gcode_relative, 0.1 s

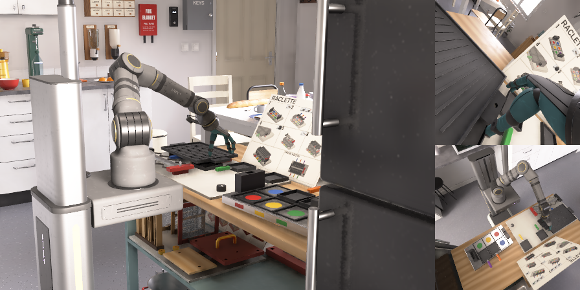R 523 224 928, 0 0 -100, 100 0 0, 81, tips 13 -9 104, 20 87 105, 6 88 105. Base. Camera -612 -1451 1409, 54 81 -22, 83 -56 0

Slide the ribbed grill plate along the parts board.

G91 G1 X0.1 Y0.1 Z-3.9
